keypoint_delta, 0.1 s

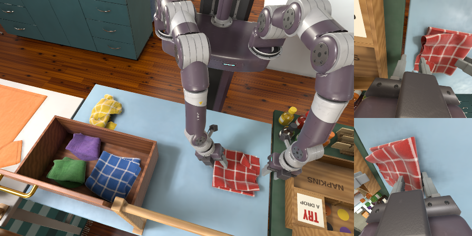R 178 829 320, 48 87 -13, -85 50 20, 49. L 363 789 267, -9 100 2, -96 -10 27, 36. Base. Camera 1657, 1 84 55, 100 -1 0

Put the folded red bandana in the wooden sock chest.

R503503499493504502505497500 B500500500
